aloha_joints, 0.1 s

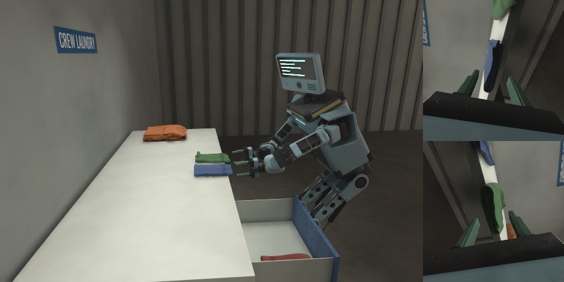R joints 56 31 -64 113 -45 -65 -8, 563 -120 810, 100 2 -9, 9 -1 100, 65. L joints 105 23 -121 110 -21 -95 29, 568 90 810, 100 0 -9, -9 0 -100, 62. Torso joints 356. Base. Camera 798 1683 1489, -4 -95 -29, -100 5 -2
[1.832, 0.393, -2.115, 1.912, -0.365, -1.657, 0.503, 0.57, 0.979, 0.534, -1.109, 1.973, -0.794, -1.143, -0.137, 0.59, 0.356, 0.000, 0.000, 0.000]

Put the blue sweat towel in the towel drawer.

[1.831, 0.391, -2.107, 1.877, -0.362, -1.626, 0.508, 0.57, 0.986, 0.514, -1.107, 1.919, -0.804, -1.114, -0.114, 0.61, 0.356, 0.000, 0.000, 0.000]
